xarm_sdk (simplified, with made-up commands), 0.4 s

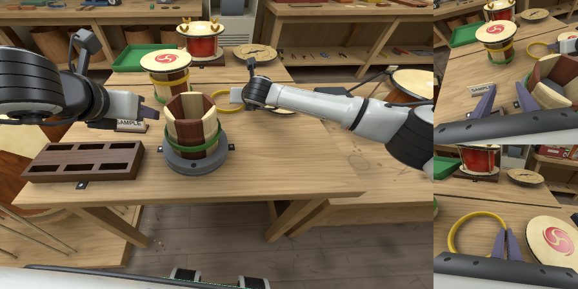R 724 -46 18, 79 5 -62, 6 -100 0, 7. L 477 236 122, 70 -1 -71, -3 -100 -2, 56. Base. Head 6 49. Camera 147 8 403, 65 6 -76, 10 -100 0
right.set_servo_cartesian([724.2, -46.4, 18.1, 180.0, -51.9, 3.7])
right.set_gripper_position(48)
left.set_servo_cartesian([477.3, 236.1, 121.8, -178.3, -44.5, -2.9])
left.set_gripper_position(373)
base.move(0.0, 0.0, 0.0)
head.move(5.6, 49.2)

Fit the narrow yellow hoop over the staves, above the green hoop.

right.set_servo_cartesian([706.3, -65.8, 52.2, 180.1, -52.0, 3.6])
right.set_gripper_position(1)
left.set_servo_cartesian([525.7, 240.3, 163.1, -179.2, -44.5, -0.3])
left.set_gripper_position(334)
base.move(0.0, 0.1, 0.0)
